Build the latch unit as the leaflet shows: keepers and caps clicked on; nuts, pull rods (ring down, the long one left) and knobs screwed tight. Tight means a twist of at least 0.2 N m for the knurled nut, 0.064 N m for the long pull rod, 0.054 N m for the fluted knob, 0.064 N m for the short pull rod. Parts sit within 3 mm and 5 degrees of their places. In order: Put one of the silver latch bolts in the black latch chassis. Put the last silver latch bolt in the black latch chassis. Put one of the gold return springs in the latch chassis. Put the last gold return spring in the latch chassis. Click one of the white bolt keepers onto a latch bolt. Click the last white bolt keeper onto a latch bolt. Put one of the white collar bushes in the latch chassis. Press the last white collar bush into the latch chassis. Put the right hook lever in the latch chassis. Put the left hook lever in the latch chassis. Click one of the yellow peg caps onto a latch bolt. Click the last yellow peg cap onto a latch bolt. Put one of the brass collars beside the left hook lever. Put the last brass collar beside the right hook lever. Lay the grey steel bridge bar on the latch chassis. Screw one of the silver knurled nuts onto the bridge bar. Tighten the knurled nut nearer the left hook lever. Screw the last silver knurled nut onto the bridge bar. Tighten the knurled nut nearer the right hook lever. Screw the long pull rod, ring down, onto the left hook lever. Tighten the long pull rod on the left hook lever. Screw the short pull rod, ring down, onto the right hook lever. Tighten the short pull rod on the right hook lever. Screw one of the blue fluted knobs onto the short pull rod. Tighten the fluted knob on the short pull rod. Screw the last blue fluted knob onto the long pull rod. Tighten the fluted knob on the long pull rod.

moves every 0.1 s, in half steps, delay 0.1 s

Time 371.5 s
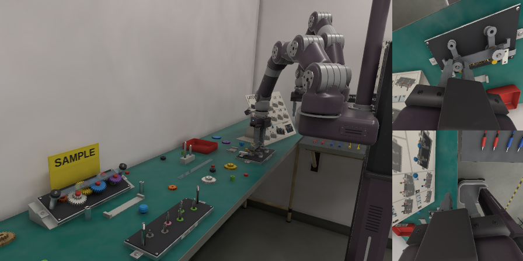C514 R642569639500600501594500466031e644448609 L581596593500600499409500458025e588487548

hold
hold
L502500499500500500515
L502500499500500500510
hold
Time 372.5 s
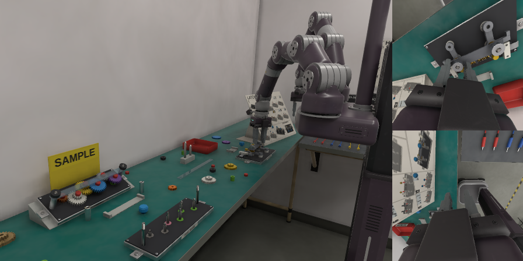C514 R642569639500600501594500466031e644448609 L581596594500600499407500463035e588487548

L501498497500398500500
L502500499501384502500
L501498497501382502500
L501498497500382500500
L501498497500382500500
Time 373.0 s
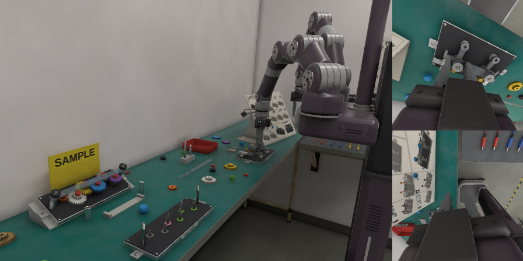C514 R642569639500600501594500466031e644448609 L581596593500600500479500402035e588487548

L501498497500382500500
L501498497500382500500
L501498497500380500500
L501498497500382500500
L501498497500382500500
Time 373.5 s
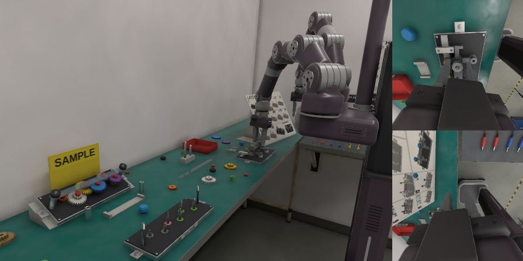C514 R642569639500600501594500466031e644448609 L581596593500600499579500438035e588487548

L501498497500382500500
L502500499500380500500
L502500499500382500500
L499498498500382500500
L499496498502382499500
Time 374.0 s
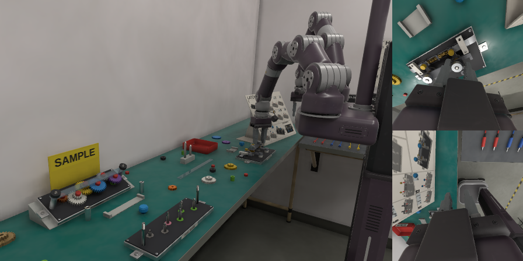C514 R642569639500600501594500466031e644448609 L581596594500600499590500544035e588487548

Re501500502 L501498497502382499500e501504494
L501498497500382500500
L501498497500382500500
L501498497500382500500
L501498497500382500500
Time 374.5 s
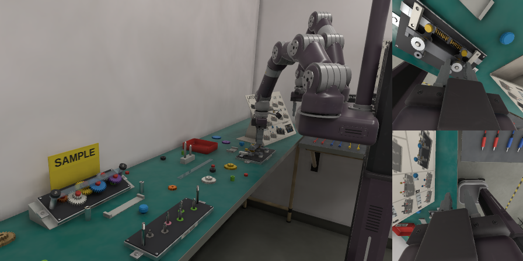C514 R642569639500600501594500466031e644448609 L581596594500600499511501599035e588488548

L501498497500382500500
L502498496501384502500
L502498496501382502500
L501498497500382500500
L499498498500402500500
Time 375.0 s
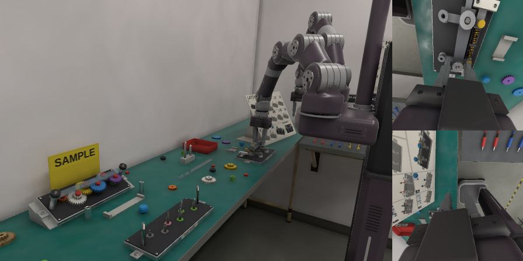C514 R642569639500600501594500466031e644448609 L581596593500600499410500544035e588487548

L499498498500446500500
hold
hold
L503498498500500500465
hold
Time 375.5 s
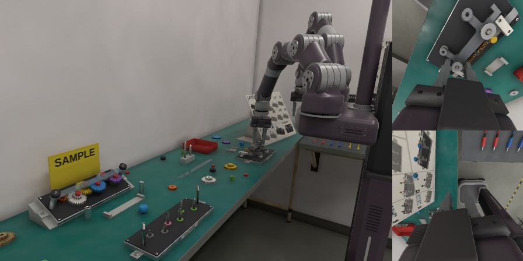C514 R642569639500600501594500466031e644448609 L581596594500600499401500510034e588488548

L501498497
hold
L501498497500504500500
L501498497500540500500
L501498497500588500500
L501498497500612500500
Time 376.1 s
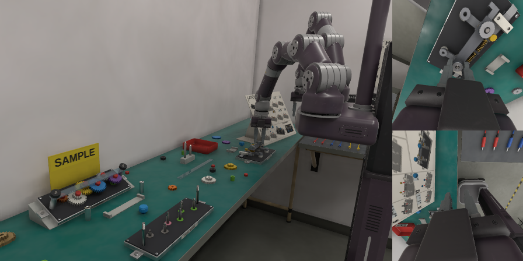C514 R642569639500600501594500466031e644448609 L581596594500600499402500522025e588488548

L501498497502618499500
L501498497502620499500
L499498498500618500500
L499498498500618500500
L499498498500618500500
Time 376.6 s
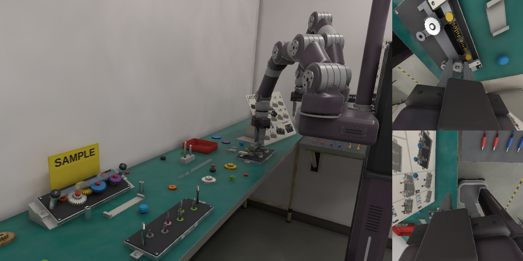C514 R642569639500600501594500466031e644448609 L581596593500600499475501597025e588487548

L500498500500618500500
L500498500500618500500
L500498500500618500500
L500498500500618500500
L500498500502618499500
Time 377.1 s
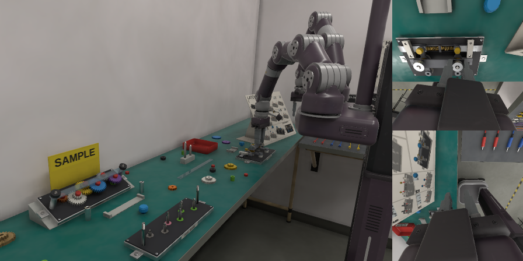C514 R642569639500600501594500466031e644448609 L581596593500600499576500565025e588488548

L500498500502618499500
L500498500502618499500
L501498502502618499500
L501498502502618499500
L503498501502618499500
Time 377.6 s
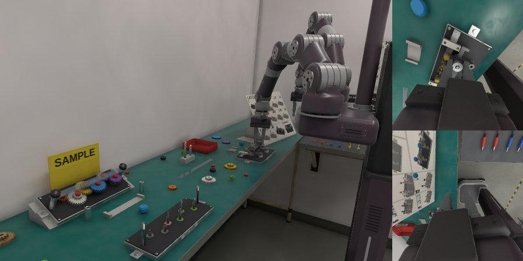C514 R642569639500600501594500466031e644448609 L581596593500600499592499460025e588488548

L503498501502620499500
L503498501502620499500
L503498501502618499500
L502498499502618499500
L502498499502618499500
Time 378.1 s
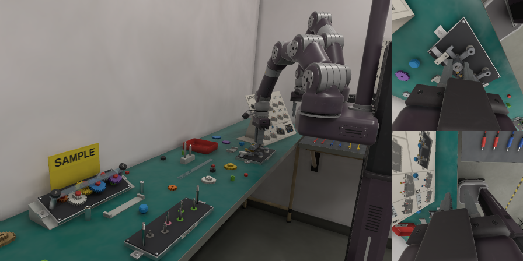C514 R642569639500600501594500466031e644448609 L581597593500600499515499401025e588488548

L502498499502618499500
L503498498502618499500
L503498498502616499500
L503498498502578499500
L503498498502532499500
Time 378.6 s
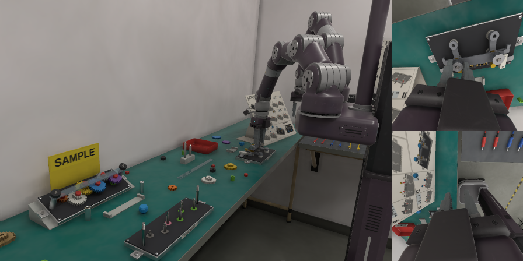C514 R642569639500600501594500466031e644448609 L581597593500600499413499451025e588488548

hold
hold
L501498497500500500500
hold
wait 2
L501498497500500500514
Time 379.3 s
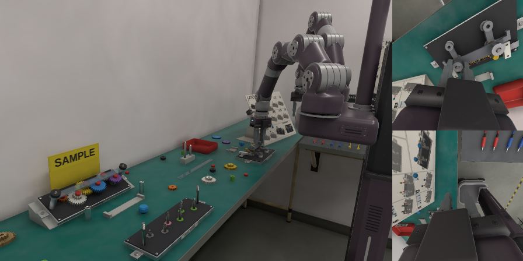C514 R642569639500600501594500466031e644448609 L581597593500600499406500465025e588488548

L501498497500500500510
L501498497500498500500
L501498497500470500500
L502498499500426500500
L502498499500398500500
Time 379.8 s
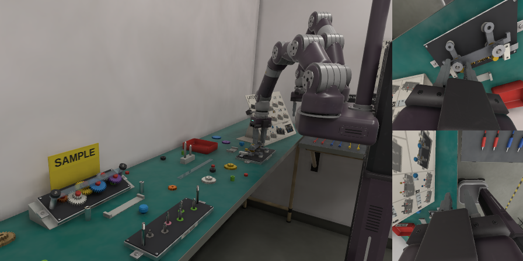C514 R642569639500600501594500466031e644448609 L581597593500600499410500457035e588488548

L501498497500392500500
L501498497501390502500
L501498497501390502500
L502498496500390500500
L501498497500392500500
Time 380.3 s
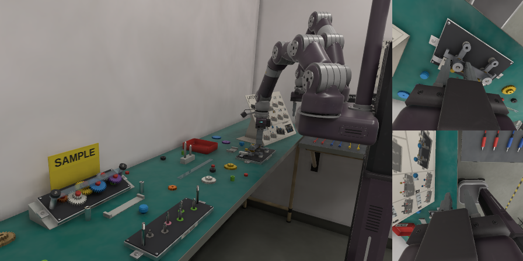C514 R642569639500600501594500466031e644448609 L581597594500600499488499401035e588488548

L501498497500392500500
L501500497500392500500
L501498497500390500500
L501498497500390500500
L501498497500392500500
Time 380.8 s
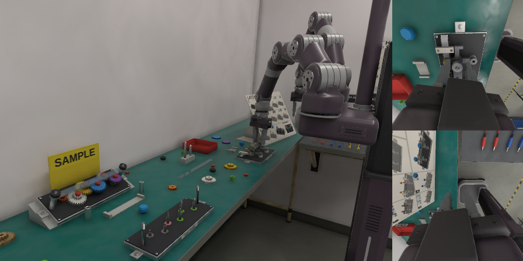C514 R642569639500600501594500466031e644448609 L581597593500600499572499431035e588488548

L501498497500392500500
L502498499500390500500
L502498499500390500500
L501498497500390500500
L501498497500392500500
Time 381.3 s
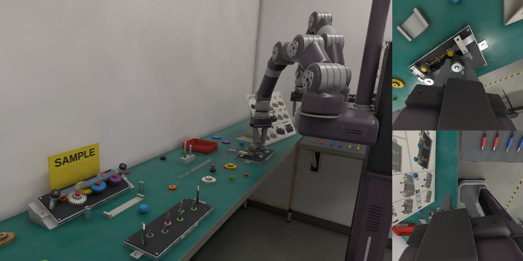C514 R642569639500600501594500466031e644448609 L581597594500600499593500537035e588488548

L501498497500420500500
L501498497500464500500
hold
hold
L501498497503502501465
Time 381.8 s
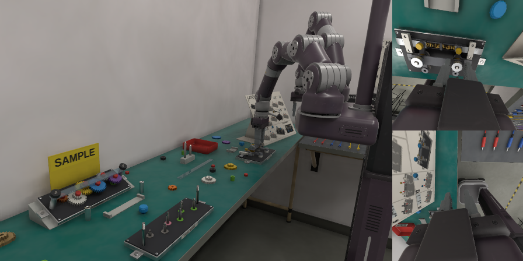C514 R642569639500600501594500466031e644448609 L581597593500600499558501582035e588488548

hold
L501498497500500500500
hold
L502498499500512500500
L502498499500554500500
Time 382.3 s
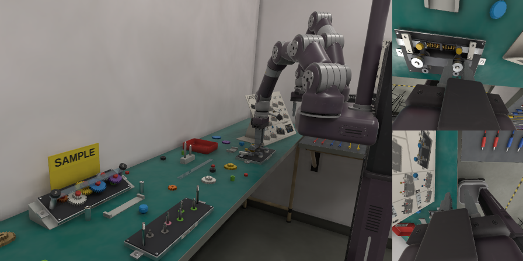C514 R642569639500600501594500466031e644448609 L581597593500600499558500582024e588487548

L502498499500596500500
L502498499500616500500
L502498499500618500500
L502498499500618500500
L502498499502620499500
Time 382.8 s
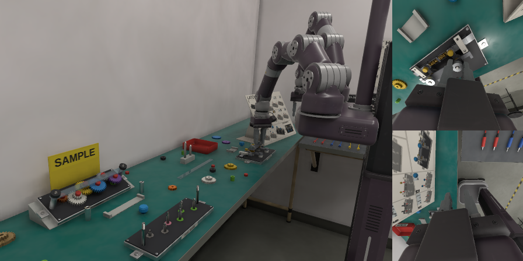C514 R642569639500600501594500466031e644448609 L581597593500600499599500513024e588487548

L502498499502620499500
L502498499500620500500
L502498499500620500500
L502498499500618500500
L502498499500618500500
